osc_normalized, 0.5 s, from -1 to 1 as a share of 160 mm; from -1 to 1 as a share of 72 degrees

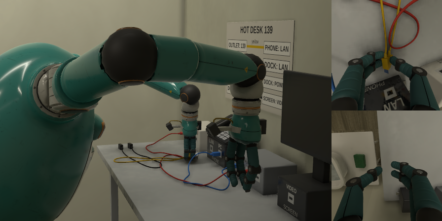R 415 -419 154, -1 1 -100, -2 100 1, 19, tips 0 -18 145, 12 17 147, -12 17 147. L 541 292 24, 8 24 -97, 26 93 25, 11, tips 0 14 143, 12 -13 146, -12 -15 147. Base. Camera -21 -1316 471, 28 95 -17, 96 -28 0

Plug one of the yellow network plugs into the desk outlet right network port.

[0.000, 0.000, 0.000, 0.000, 0.000, 0.000, 0.70, 0.000, 0.000, 0.000, 0.000, 0.000, 0.000, 0.000, 0.000, 0.000, 0.016, 0.046, -0.013, -0.160, 0.044, -0.001, 1.00, 0.000, -0.026, -0.008, 0.000, 0.013, -0.004, 0.000, 0.014, -0.001, 0.000, 0.000, 0.000]
